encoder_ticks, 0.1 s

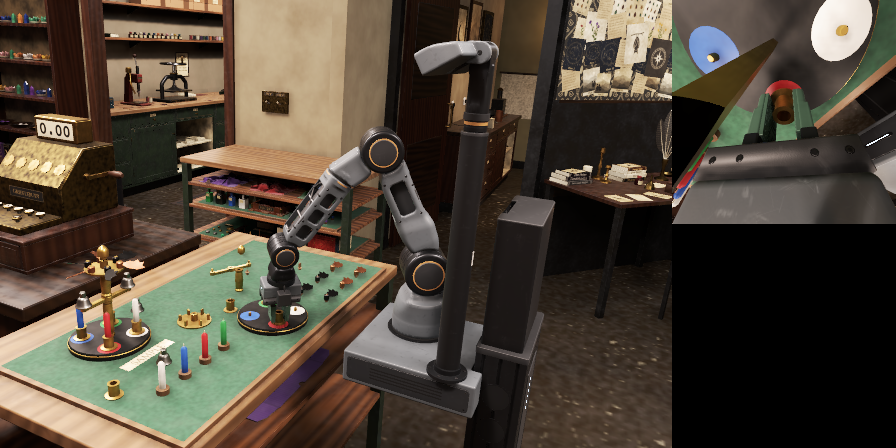R joints -28 17 128 -18 33 87, 392 141 58, 12 -12 -98, -70 -71 0, 24. Torso joints 526. Base. Camera -301 1276 731, 41 -86 -30, -90 -44 4
1730,2242,3505,1849,2423,3040,24,526,0,0,2048

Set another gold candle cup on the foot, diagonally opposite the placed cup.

1730,2249,3505,1847,2420,3042,1,526,0,0,2048
